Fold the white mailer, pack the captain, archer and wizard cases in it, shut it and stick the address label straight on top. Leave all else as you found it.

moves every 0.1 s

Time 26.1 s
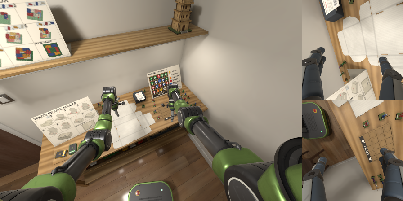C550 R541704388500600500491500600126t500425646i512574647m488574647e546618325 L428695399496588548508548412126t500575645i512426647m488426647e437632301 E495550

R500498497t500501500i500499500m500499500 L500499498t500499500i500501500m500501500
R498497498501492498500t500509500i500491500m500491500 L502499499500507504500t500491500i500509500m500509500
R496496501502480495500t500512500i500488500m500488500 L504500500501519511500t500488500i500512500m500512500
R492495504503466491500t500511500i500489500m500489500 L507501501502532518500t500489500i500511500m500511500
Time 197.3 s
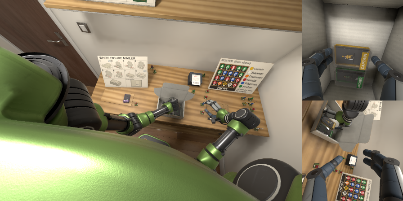C567 R590675315459556572477417551050t500466646i512533646m488533647e551653225 L541742335498600492518509598094t500556645i512444647m488444647e471650281 E522567

L499482500
L499471500i500498500
L499463499i500499500m500501500
L499456499i500503500m500503500
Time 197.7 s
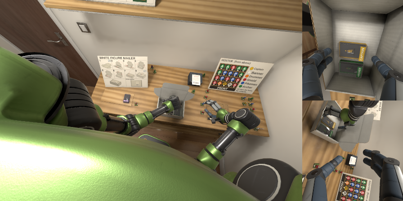C567 R590675315459556572477417551050t500466646i512533646m488533647e551653225 L541731335499600492518508598096t500556645i512442646m488443647e468651280 E522567

L498453500499499500500t500504500i500499500m500499500
L489457502497493499500i500499500
L479463505495484497500t500503500
L464475508492470494500
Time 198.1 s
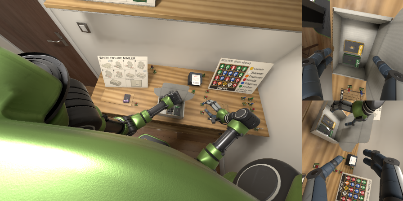C567 R590675315459556572477417551050t500466646i512533646m488533647e550653225 L536717337503599488506512599100t500559645i512441646m488442647e463652277 E522567

L453486511490458491500
L445495513489450490500
L443499513490447491500
L442501512491447492500
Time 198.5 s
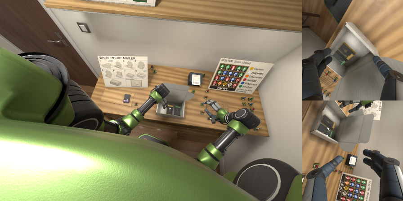C567 R590675315459556572477417551050t500466646i512533646m488533647e551653225 L520714341522596483457525587100t500559645i512441646m488442647e455653273 E522567

L443502512492447493500
L443502512493446493500
L444502512493446494500
L444501511493446496500
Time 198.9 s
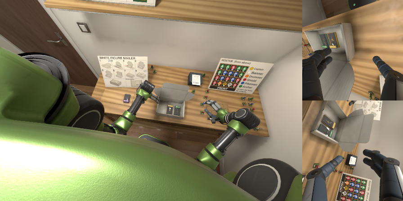C567 R590675315459556572477417551050t500466646i512533646m488533647e551653225 L498715346541591497413540531100t500559645i512441646m488442647e450653267 E522567

L444501511494446497500
L444501511494445499500
L444502511494445500500
L445501512493445501500
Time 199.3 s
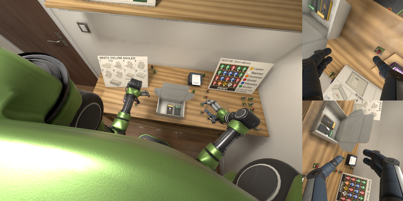C567 R590675315459556572477417551050t500466646i512533646m488533647e551653225 L478716351538591518416542465100t500559645i512441646m488442647e450652264 E522567

L445501512493446502500
L444501513493446503500
L444503513494446504500
L443508513495448505500
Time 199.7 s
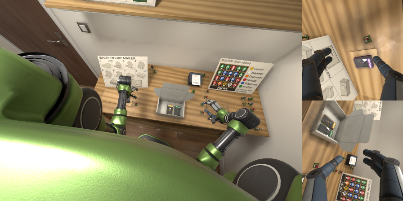C567 R590675315459556572477417551050t500466646i512533646m488533647e551653225 L457716357518594530457535417100t500559645i512441646m488442647e452653268 E522567

L445514512495453505500
L458522510494468504500
L474525506493485502500
L489519503494496501500
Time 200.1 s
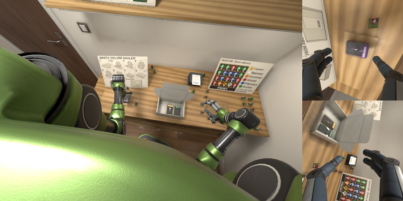C567 R590675315459556572477417551050t500466646i512533646m488533647e551653225 L443724360504596526488526404100t500559645i512441646m488442647e451652276 E522567

hold
hold
L500499498
hold
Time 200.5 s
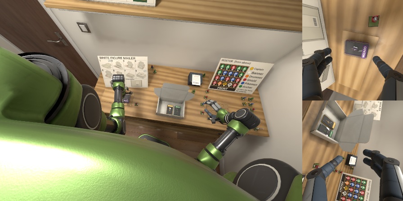C567 R590675315459556572477417551050t500466646i512533646m488533647e551653224 L442726360503597524488525404100t500559645i512441646m488442647e451652279 E522567

hold
hold
L500507500497500500500
L501515501494500501500
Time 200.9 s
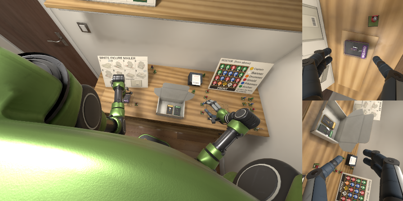C567 R590675315459556572477417551050t500466646i512533646m488533647e551653225 L442727360503597522488523403100t500559645i512441646m488442647e451652280 E522567

L501523501492500501500
L501525502492500501500
L501523501492500501500
L500519500492500501500t500496500i500505500m500504500
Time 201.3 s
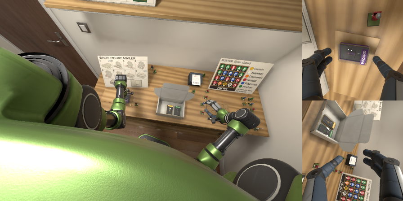C567 R590675315459556572477417551050t500466646i512533646m488533647e551653224 L443736361502599512488512402100t500559645i512441646m488442647e450651288 E522567

L500516499t500492501i500507501m500506501
L500515499t500497500i500504500m500503500
L500511499t500491500i500509500m500509500
Lt500495500i500504500m500504500
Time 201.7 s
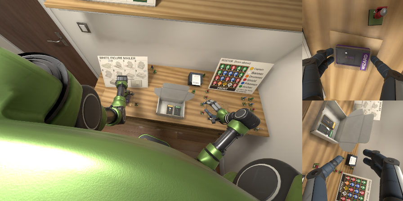C567 R590675315459556572477417551050t500466646i512533646m488533647e551653224 L443741361501600509488509401086t500552646i512449647m488449647e450649294 E522567

Lt500482499i500514500m500513500
Lt500498500i500502500m500502500
Lt500486499i500512500m500512500
Lt500474497i500522499m500522499
Lt500466494i500527497m500527497
hold
Lt500467494i500528497m500527497
Lt500469495i500527497m500526497
Lt500470495i500526497m500525497
L500498499t500471495i500525497m500524497
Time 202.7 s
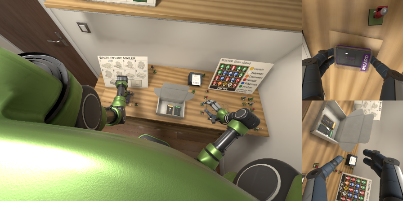C567 R590675315459556572477417551050t500466646i512533646m488533647e551653224 L443741361501600509488509401079t500548645i512452647m488452647e450649294 E522567

L500493499t500472496i500524498
L500487499t500473496m500523498
L500478498504500499500i500523498
L500469498509501499500t500474497m500522498
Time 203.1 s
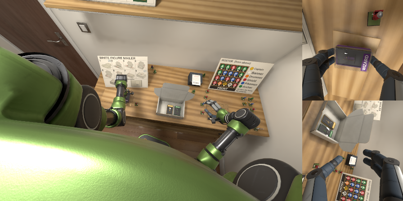C567 R590675315459556572477417551050t500466646i512533646m488533647e551653224 L443736360502599512488512401079t500548645i512452647m488452647e450650291 E522567

L501461497513506498500i500522498
L505456496513514497500
L514456494511528494500
L524460492508542492500
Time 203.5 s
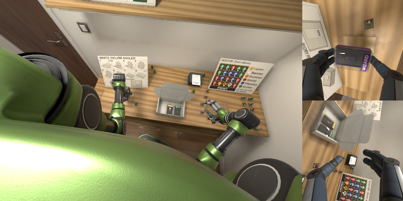C567 R590675315459556572477417551050t500466646i512533646m488533647e551653225 L446721360512596525467527410079t500548645i512452647m488452647e451652278 E522567

L534470490507551492500
L541480488507554493500
L545490487507555495500
L547496487508555496500
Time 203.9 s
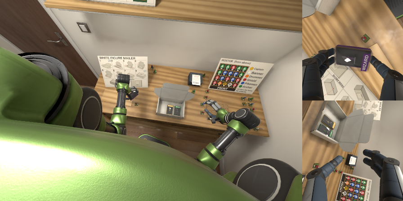C567 R590675315459556572477417551050t500466646i512533646m488533647e551653225 L462714356534592517421538452079t500548645i512452647m488452647e452653269 E522567

L547499487508555497500
L548499487508555497500
L548499487507555499500
L548499488507555501500
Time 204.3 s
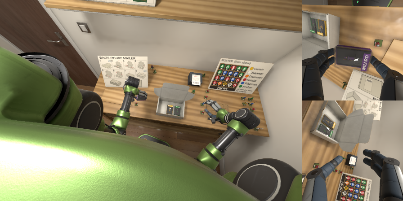C567 R590675315459556572477417551050t500466646i512533646m488533647e551653225 L479714351541591498410541517079t500548645i512452647m488452647e451653266 E522567

L548499488508555503500
L548499488508555504500
L549499487509554505500
L549499487510554506500
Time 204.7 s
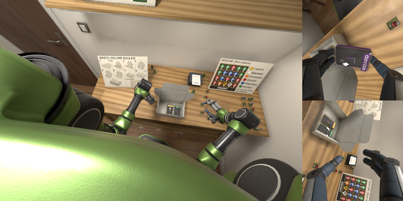C567 R590675315459556572477417551050t500466646i512533646m488533647e551653225 L497714346528594482441532574079t500548645i512452647m488452647e450653267 E522567

L550499486511553507500
L550499486512553508500
L551502485513551509500
L550506485513547509500
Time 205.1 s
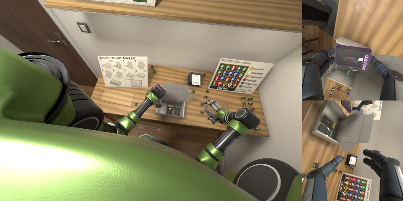C567 R590675315459556572477417551050t500466646i512533646m488533647e551653225 L514714341505599486498514599079t500548645i512452647m488452647e451653269 E522567

L541513487509532506500
L529518491505516503500
L516514495
L506507498500500499500
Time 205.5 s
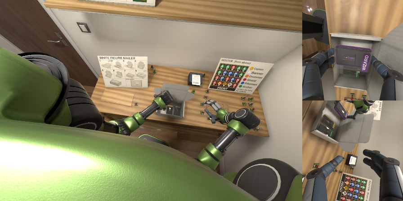C567 R590675315459556572477417551050t500466646i512533646m488533647e551653225 L524720339498600492519508598079t500548645i512452647m488452647e455653272 E522567

hold
L499500499
hold
L499501499
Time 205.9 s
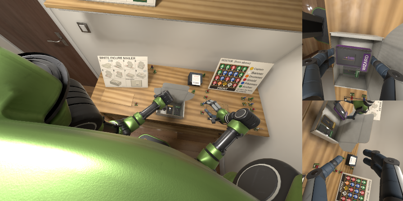C567 R590675315459556572477417551050t500466646i512533646m488533647e551653225 L525720338499600491518509598079t500548645i512452647m488452647e455653272 E522567

L499512498
L498525497
L498537496
L498543497
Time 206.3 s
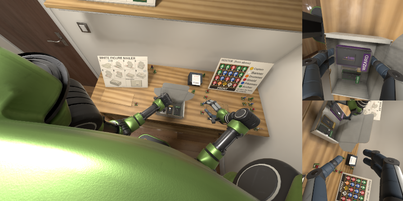C567 R590675315459556572477417551050t500466646i512533646m488533647e551653225 L524730338498600491518509598079t500548645i512452647m488452647e456653273 E522567

L499540498
L499532499
L499522499
L499514499t500480498i500516499m500516499
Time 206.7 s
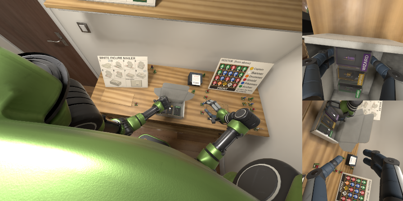C567 R590675315459556572477417551050t500466646i512533646m488533647e551653225 L524741337498600491518509598079t500548645i512452647m488452647e458652275 E522567

L500507499t500493500i500506500m500505500
Lt500501500i500499500m500499500
Lt500502500i500498500m500498500
Lt500503500i500497500m500497500
Lt500504500i500496500m500496500
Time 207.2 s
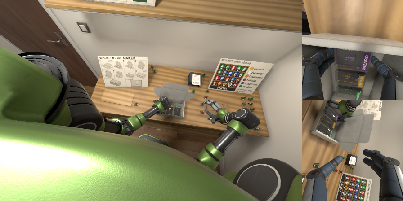C567 R590675315459556572477417551050t500466646i512533646m488533647e551653225 L524742337499600491518509598085t500551645i512449647m488449647e459652275 E522567

Lt500506500i500494500m500494500
Li500496500m500494500
Lt500503501m500495500
Lm500496500
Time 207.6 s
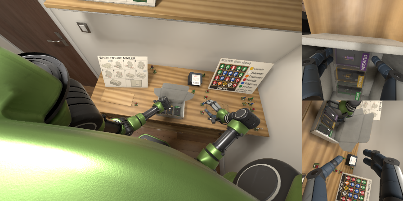C567 R590675315459556572477417551050t500466646i512533646m488533647e551653225 L524742337499600491518509598094t500556645i512445647m488445647e459652275 E522567

hold
Lt500499500i500501500m500500499
Lt500495500i500504500m500503500
Lt500487500i500510500m500509500
L499498499t500481500i500515501m500514501
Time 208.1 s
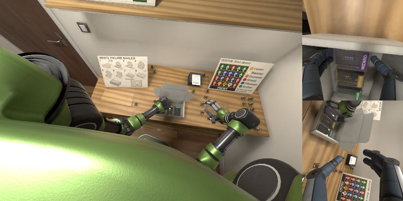C567 R590675315459556572477417551050t500466646i512533646m488533647e551653225 L524742337499600491518509598087t500552646i512448647m488446647e459652275 E522567

L499492500t500504500i500497500m500499500
L499483500t500508500
L499471500t500510499i500494499m500495499
L499462499t500505499i500497499
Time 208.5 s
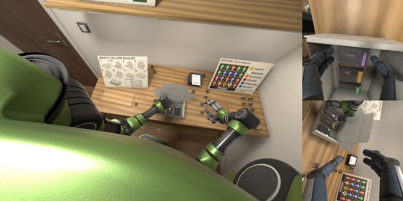C567 R590675315459556572477417551050t500466646i512533646m488533647e551653225 L524737337499600491518509598092t500555646i512446647m488446647e457652274 E522567

L499455499t500501500i500499500m500499500
L499453499t500499500
L500456499
L499462499
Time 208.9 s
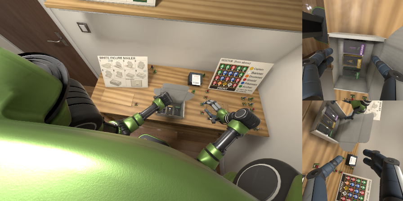C567 R590675315459556572477417551050t500466646i512533646m488533647e551653225 L524721337499600492518508598094t500556646i512445647m488445647e454653272 E522567

L500476499
hold
L499497500
L499499500
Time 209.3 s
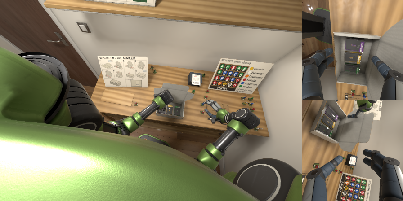C567 R590675315459556572477417551050t500466646i512533646m488533647e551653225 L524715337499600491518509598094t500556646i512445647m488445647e454653271 E522567

hold
L498499498499500501500
L494496490492502504500
L489492481485504507500
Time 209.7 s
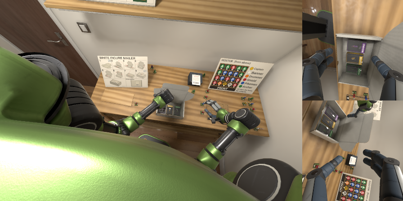C567 R590675315459556572477417551050t500466646i512533646m488533647e551653225 L523714335496599486519515597094t500556646i512445647m488445647e454653272 E522567

L487489477483505508500
L487490479485505508500
L492493486490503505500
L496496493
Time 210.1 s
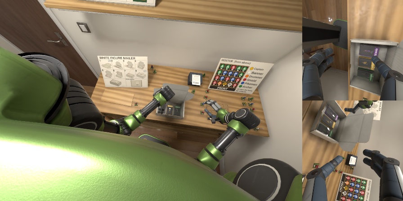C567 R590675315459556572477417551050t500466646i512533646m488533647e551653225 L519711329487595470522532592094t500556646i512445647m488445647e456652273 E522567

hold
hold
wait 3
L499501500
hold
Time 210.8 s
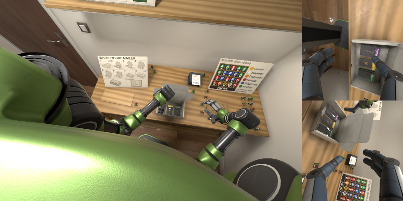C567 R590675315459556572477417551050t500466646i512533646m488533647e551653225 L519711329486594470522533592094t500556646i512445647m488445647e456652274 E522567

hold
hold
L499499499 B500499501
B496492508
B489480521
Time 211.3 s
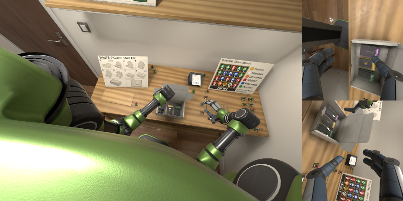C567 R590675315459556572477417551050t500466646i512533646m488533647e551653224 L519711328486594469522533592094t500556646i512445647m488445647e457652273 E522567

B482466535
B478457545
B476453549
L502499497 B477455546
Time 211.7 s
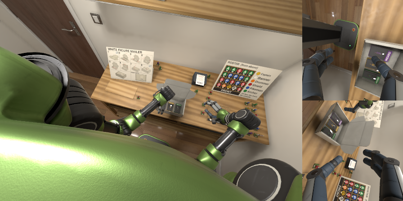C567 R590675315459556572477417551050t500466646i512533646m488533647e551653224 L519711328486594470522533592094t500556646i512445647m488445647e457652273 E522567

B480462539
B487474527
B494489513
hold
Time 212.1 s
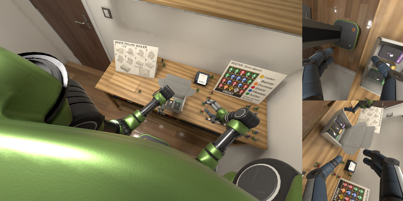C566 R588675317459555572478417551050t500466646i512533646m488533647e548653227 L517711330486594470522532592094t500556646i512445647m488445647e454653276 E522567

hold
hold
hold
hold
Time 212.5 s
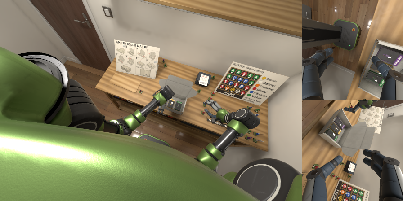C567 R590675315459556572477417551050t500466646i512533646m488533647e552653223 L519711328487594469522533592094t500556646i512445647m488445647e458652272 E522567

hold
hold
hold
hold
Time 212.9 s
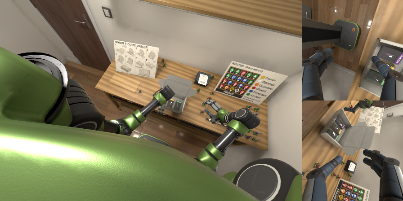C567 R590675316459556572478417551050t500466646i512533646m488533647e550653225 L518711329486594470522533592094t500556646i512445647m488445647e456652274 E522567

hold
hold
R499502504500501505500t500504500i500497500m500497500 L492498501495488498500t500497500i500503500m500502500
R498504511501503510500t500511500i500488500m500488500 L484497503489475495500t500488500i500512500m500511500
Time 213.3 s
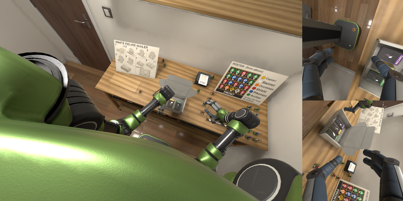C567 R590675316458555572479417551049t500467646i512533646m488533647e551653225 L518711329488594468519534592093t500556646i512445647m488445647e456652274 E522567

R498506519501504515500t500511500 L478496506484463493500
R497507523500505517500t500507498i500494499m500494499 L477494508481457491500t500488500i500512500m500511500
R497507525499505519500t500503500i500498500m500498500 L480491511480453490500t500488500i500512500m500511500
R497507525499506519500t500506498i500496499m500495499 L484488513479452490500t500488500i500512500m500512500
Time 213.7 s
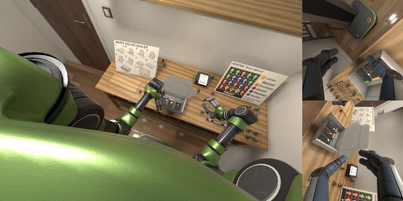C567 R589677324452546575499414552029t500477645i512523646m488523646e556653230 L511709331520584449478554581066t500542646i512459647m488458647e455652274 E522567

R498506525498506520500t500516495i500488497m500488497 L489486517478453490500t500488500i500512500m500512500
R499505524497506520500t500502500i500499500m500498500 L494484521477453490500t500488500i500512500m500512500
R499505525496506520500t500508498i500493499m500493499 L497483526476454490500t500488500i500512500m500512500
R499505525495506519500t500491503i500505502m500505502 L498482530475454490500t500497499i500503499m500503499
